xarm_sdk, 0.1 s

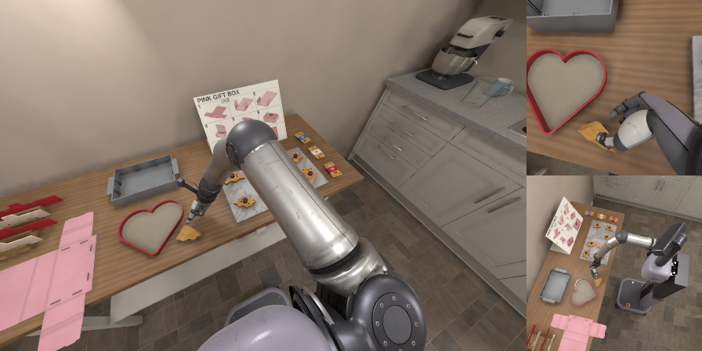R 479 95 54, -43 74 -52, 62 -17 -76, 20, tips 13 16 105, 13 62 106, 6 36 62, -8 34 55. Base. Camera 120 -32 661, 56 -26 -79, -42 -91 0
arm.set_servo_cartesian([478.7, 95.1, 53.8, -124.1, -22.6, 44.9])
arm.set_gripper_position(212)
arm.move_thumb(12.5, 16.4, 104.5)
arm.move_index(13.0, 61.7, 105.7)
arm.move_middle(5.6, 36.5, 62.0)
arm.move_ring(-8.2, 33.8, 55.3)
base.move(0.0, 0.0, 0.0)

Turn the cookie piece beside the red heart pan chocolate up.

arm.set_servo_cartesian([475.3, 99.9, 50.2, -124.1, -22.6, 44.9])
arm.set_gripper_position(194)
arm.move_thumb(12.5, 17.9, 104.5)
arm.move_index(13.0, 60.2, 105.7)
arm.move_middle(5.6, 36.5, 62.1)
base.move(0.1, -0.1, 0.0)
